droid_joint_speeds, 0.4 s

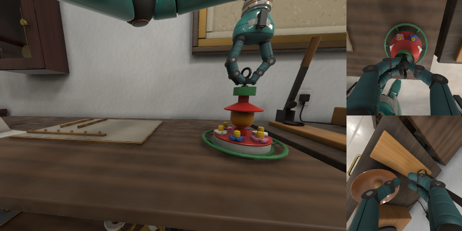R joints 131 66 -100 63 -56 68 134, 694 -243 159, 25 31 -92, 37 85 39, 15, tips 0 -17 145, 12 16 147, -12 16 147. L joints 130 44 -74 78 -73 103 -2, 538 49 186, -5 3 -100, 41 -91 -5, 15, tips 0 17 145, 12 -15 146, -12 -15 146. Torso joints 364. Base. Head 31 10. Camera 172 49 142, 84 51 -17, 52 -85 0

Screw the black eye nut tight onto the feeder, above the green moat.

[-0.02, -0.01, 0.00, 0.00, 0.00, -0.01, 0.00, 0.88, 0.000, 0.000, 0.000, 0.000, 0.000, 0.000, 0.000, 0.000, 0.000, -0.02, 0.01, 0.01, 0.13, -0.11, -0.02, -2.06, 1.00, 0.000, 0.000, 0.000, 0.000, 0.000, 0.000, 0.000, 0.000, 0.000, 0.007, 0.000, 0.000, 0.000, 0.00, 0.00]
